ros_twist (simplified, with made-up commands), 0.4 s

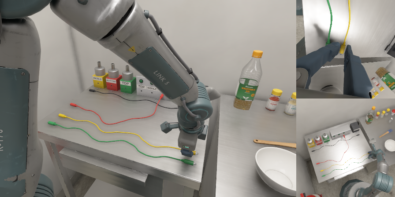R 309 -377 38, 36 -13 -92, 87 -32 39, 17. Base. Camera -136 -248 481, 86 2 -50, 2 -100 0

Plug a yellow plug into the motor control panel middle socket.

twist: {linear: {x: 0.003, y: 0.000, z: -0.008}, angular: {x: 0.00, y: 0.00, z: 0.00}}
gripper: {position: 0.017}
cmd_vel: {linear: {x: 0.000, y: 0.000}, angular: {z: 0.000}}
